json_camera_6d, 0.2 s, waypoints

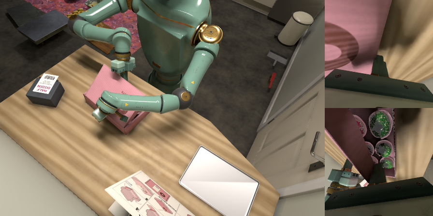R -181 -114 936, -4 87 50, 57 -39 73, 0. L -274 31 916, -37 26 89, -64 63 -45, 0. Base. Camera 873, 8 -52 -85
{"right": {"position": [-0.181, -0.114, 0.936], "rotation": [-0.822, -0.313, 0.476, 0.568, -0.388, 0.726], "gripper": 0.000}, "left": {"position": [-0.274, 0.031, 0.916], "rotation": [0.675, 0.735, 0.066, -0.639, 0.627, -0.447], "gripper": 0.000}, "base": [0.000, 0.000, 0.000]}

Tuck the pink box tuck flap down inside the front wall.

{"right": {"position": [-0.181, -0.107, 0.952], "rotation": [-0.821, -0.315, 0.476, 0.569, -0.382, 0.728], "gripper": 0.000}, "left": {"position": [-0.274, 0.030, 0.917], "rotation": [0.675, 0.735, 0.067, -0.640, 0.628, -0.443], "gripper": 0.000}, "base": [0.000, 0.000, 0.000]}
